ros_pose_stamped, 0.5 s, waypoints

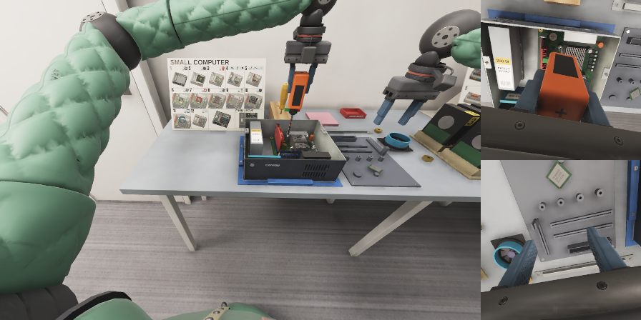R 661 -386 153, 0 0 -100, -12 99 0, 66. L 694 -93 225, 0 -1 -100, 0 -100 1, 42. Base. Camera 143 9 394, 74 11 -67, 15 -99 0
right_pose: {position: {x: 0.6614, y: -0.3856, z: 0.1526}, orientation: {x: 0.059, y: -0.998, z: -0.001, w: 0.002}}
right_gripper: {position: 0.0661}
left_pose: {position: {x: 0.6938, y: -0.0926, z: 0.2247}, orientation: {x: 1.000, y: 0.000, z: 0.000, w: 0.005}}
left_gripper: {position: 0.0418}
base: {forward: 0.0000, left: 0.0000, turn_left: 0.000}

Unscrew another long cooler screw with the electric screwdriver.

right_pose: {position: {x: 0.6610, y: -0.3855, z: 0.1530}, orientation: {x: 0.059, y: -0.998, z: -0.001, w: 0.002}}
left_pose: {position: {x: 0.6989, y: -0.1354, z: 0.2402}, orientation: {x: 1.000, y: 0.000, z: -0.002, w: 0.004}}
left_gripper: {position: 0.0315}
